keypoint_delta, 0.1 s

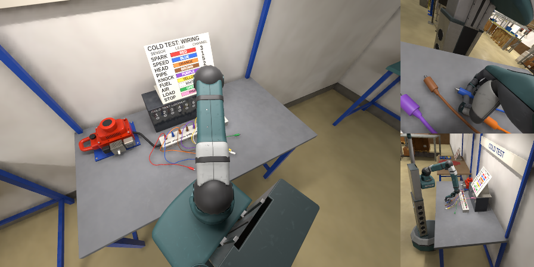R 52 854 429, 20 98 -5, -23 0 -97, 1, tips 17 35 106, 19 57 107, 7 44 69. Base. Head -46 54. Camera 849, 0 81 59, 100 0 0

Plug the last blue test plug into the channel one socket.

R500499500499499496501499504t502514492i503485491m500500498 B500500500 E500500
